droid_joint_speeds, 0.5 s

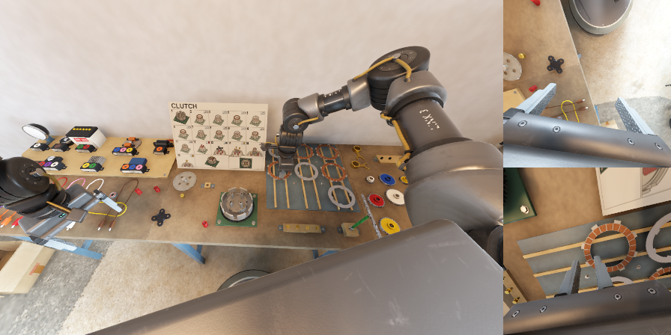R joints 99 30 -127 102 -57 1 -93, 510 -261 56, 0 0 -100, 95 -31 0, 26. L joints 122 52 -127 135 -70 7 -150, 386 344 192, 0 0 -100, -68 74 0, 110. Torso joints 755. Base. Head -15 51. Camera 123 -20 640, 60 -16 -78, -26 -96 0

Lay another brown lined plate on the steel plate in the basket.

[-0.19, 0.00, 0.09, -0.13, -0.02, -0.10, -0.10, 0.76, 0.00, 0.00, 0.00, 0.00, 0.00, 0.00, 0.00, 0.00, -0.001, 0.000, 0.000, 0.000, 0.00, 0.00]
